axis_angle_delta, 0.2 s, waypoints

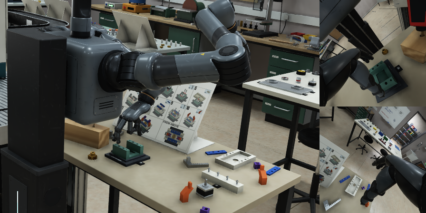R 532 -238 387, 0 0 -100, 100 0 0, 96, tips 17 -13 122, 29 106 123, 6 107 125, -18 107 121. L 290 3 88, 0 0 -100, 100 -1 0, 96, tips 17 11 122, 29 -104 124, 6 -105 125, -13 -41 66. Base. Camera -892 -1221 734, 71 64 -29, 69 -72 8

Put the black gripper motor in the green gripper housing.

left position: 0.2 0.0 0.5; thumb: 0.0 0.0 0.0; index: 0.0 0.0 0.0; middle: 0.0 0.1 0.0; ring: 0.0 0.0 0.0
base: 0.0 0.0 0.0
